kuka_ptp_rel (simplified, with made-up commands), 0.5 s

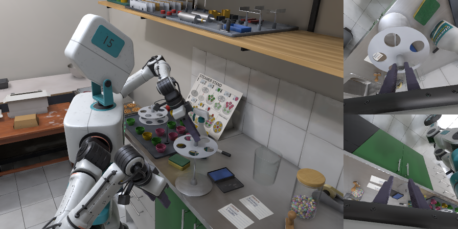R joints 134 114 -88 131 120 -105 -17, 263 -369 212, 34 37 -87, -73 68 0, 44. L joints 121 12 -89 104 91 -86 83, 449 -37 245, 50 -8 -86, 17 98 1, 22. Torso joints 385. Base. Camera 197 -1117 878, 12 89 -43, 99 -12 2

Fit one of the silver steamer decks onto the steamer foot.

R: PTP_REL {A1 -0.02, A2 0.14, A3 -0.07, A4 -0.02, A5 -0.07, A6 0.00, A7 -0.17}
L: PTP_REL {A1 -0.43, A2 -1.81, A3 -1.60, A4 -0.17, A5 -0.97, A6 1.51, A7 1.63}
L: GRIP(12.3)
